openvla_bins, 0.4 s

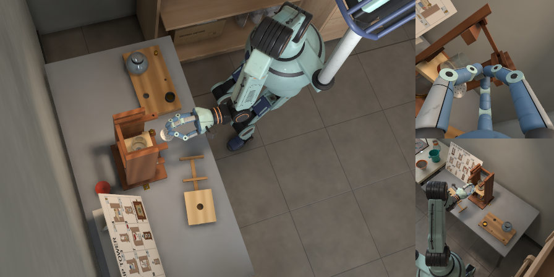R -127 -35 1720, -94 27 -19, -22 -94 -25, 6, tips 0 -13 147, 5 3 145, -12 8 147. Base. Camera 1945, 14 -32 -94

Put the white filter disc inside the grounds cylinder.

101 136 121 128 128 127 0 128 129 127 128 128 128 128 128 128 128 128 128
